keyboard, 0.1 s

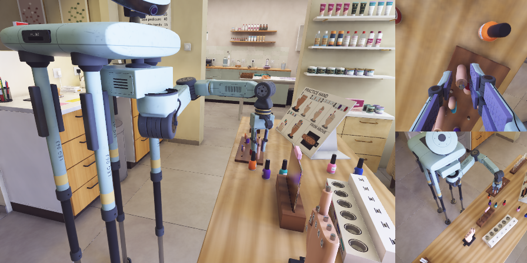R 270 385 908, 0 100 0, -99 0 -11, 28. Base. Camera 451, 1 33 94, 100 -2 0

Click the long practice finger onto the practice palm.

> f1
